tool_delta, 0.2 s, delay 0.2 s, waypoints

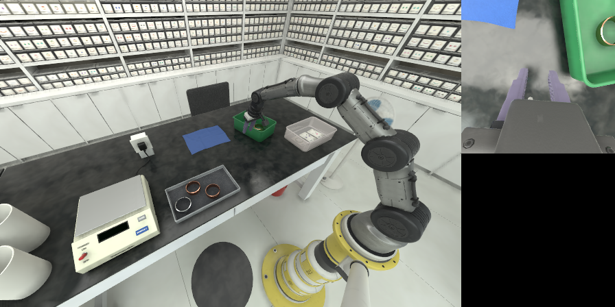R 93 495 701, -12 94 32, 87 -5 49, 30. Camera 1410, 0 69 72, 100 0 0

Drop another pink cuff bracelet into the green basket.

R445415476502487500500
